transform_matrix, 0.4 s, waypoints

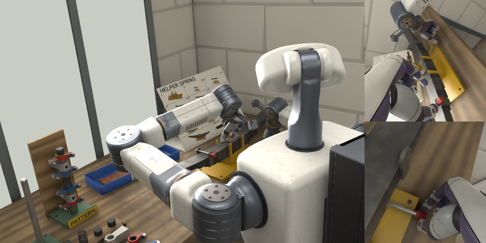R 639 -416 822, 20 40 -89, 27 -90 -34, 1, tips 15 35 124, 16 58 125, 6 44 69, -10 40 61, -21 39 55. L 500 -132 1017, 44 13 -89, -29 96 0, 22, tips 15 -21 125, 15 -73 126, 7 -44 74, -10 -40 66, -22 -39 59. Base. Camera -501 608 1598, 80 -46 -38, -52 -85 -9
right matrix: 0.943 0.267 0.201 0.639 0.169 -0.900 0.401 -0.416 0.288 -0.344 -0.894 0.822; gripper: 0.001; thumb: 0.015 0.035 0.124; index: 0.016 0.058 0.125; middle: 0.006 0.044 0.069; ring: -0.010 0.040 0.061; little: -0.021 0.039 0.055
left matrix: -0.847 -0.295 0.442 0.500 -0.264 0.956 0.132 -0.132 -0.461 -0.005 -0.887 1.017; gripper: 0.022; thumb: 0.015 -0.021 0.125; index: 0.015 -0.073 0.126; middle: 0.007 -0.044 0.074; ring: -0.010 -0.040 0.066; little: -0.022 -0.039 0.059
base: 0.000 0.000 0.000

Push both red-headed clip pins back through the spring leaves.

right matrix: 0.942 0.267 0.201 0.639 0.169 -0.900 0.401 -0.416 0.288 -0.344 -0.894 0.824; gripper: 0.000; thumb: 0.017 0.050 0.119; index: 0.019 0.042 0.119; middle: 0.006 0.044 0.065; ring: -0.010 0.040 0.058; little: -0.021 0.040 0.052
